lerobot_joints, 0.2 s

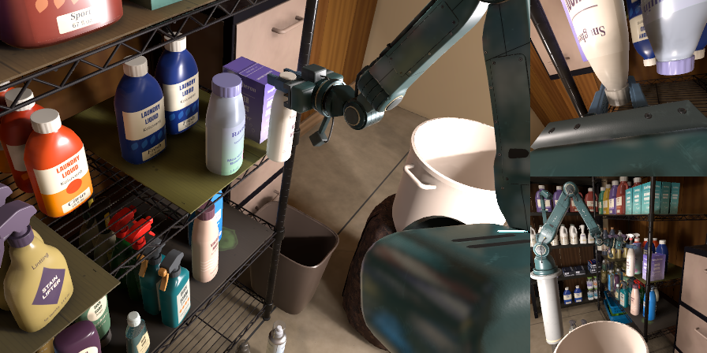R joints 16 26 133 0 -58 0, 524 -147 1057, 95 -27 -18, 27 96 0, 32. Camera 76 582 1528, 40 -64 -65, -80 -59 8
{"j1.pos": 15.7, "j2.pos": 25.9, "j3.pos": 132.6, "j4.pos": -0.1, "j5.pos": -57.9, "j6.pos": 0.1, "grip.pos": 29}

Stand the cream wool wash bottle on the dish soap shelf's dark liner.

{"j1.pos": 17.2, "j2.pos": 31.4, "j3.pos": 137.1, "j4.pos": -0.7, "j5.pos": -68.1, "j6.pos": -0.6, "grip.pos": 21}
